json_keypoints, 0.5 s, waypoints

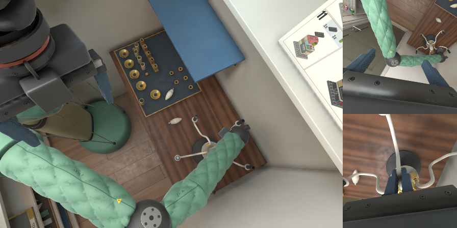R 916 -329 220, 4 3 -100, 65 -76 0, 10. L 464 -316 933, -6 -28 -96, 83 51 -20, 110. Base. Camera 601 -400 1215, 5 24 -97, 99 -11 2
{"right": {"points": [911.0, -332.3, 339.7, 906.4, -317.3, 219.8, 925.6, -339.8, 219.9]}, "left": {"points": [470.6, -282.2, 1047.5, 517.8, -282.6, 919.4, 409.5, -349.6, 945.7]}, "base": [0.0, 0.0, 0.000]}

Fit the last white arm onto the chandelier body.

{"right": {"points": [910.6, -333.3, 310.2, 909.2, -320.7, 190.4, 922.2, -335.9, 190.4]}, "left": {"points": [470.9, -282.7, 1047.4, 518.1, -283.0, 919.4, 409.8, -349.9, 945.6]}, "base": [0.0, -0.1, 0.000]}
